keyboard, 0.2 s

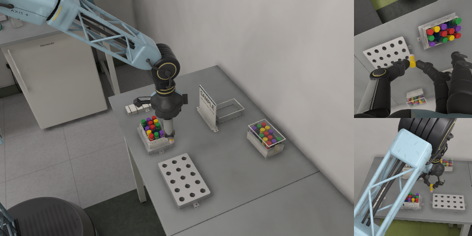R -63 753 749, 1 100 5, -2 -5 100, 13, tips 0 -20 176, 30 102 174, 0 16 178, -30 101 175. Base. Camera 910, -4 68 73, 100 5 0

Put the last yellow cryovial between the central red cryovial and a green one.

> a24 w29 q8 x12
